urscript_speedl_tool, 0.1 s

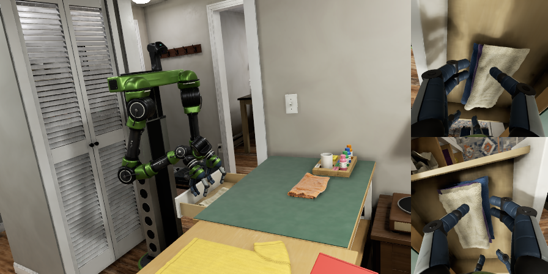R -104 643 1562, 5 100 -4, -78 6 62, 36, tips 0 -27 145, 12 26 146, -12 26 146. L -13 641 1706, 5 100 -3, 92 -5 -40, 36, tips 0 27 145, 12 -26 146, -12 -26 146. Base. Camera 1437, -3 22 98, 99 12 0

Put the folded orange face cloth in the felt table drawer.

speedl(in_tool([-0.005, -0.027, -0.035, 0.00, 0.00, 0.00]), a=5) # right
rq_move(181) # right
set_thumb([0.000, 0.000, 0.000]) # right
set_index([0.000, 0.000, 0.000]) # right
set_middle([0.000, 0.000, 0.000]) # right
speedl(in_tool([-0.005, 0.023, -0.032, 0.00, 0.00, 0.00]), a=5) # left
rq_move(181) # left
set_thumb([0.000, 0.000, 0.000]) # left
set_index([0.000, 0.000, 0.000]) # left
set_middle([0.000, 0.000, 0.000]) # left
set_base([0.000, 0.000, 0.00])
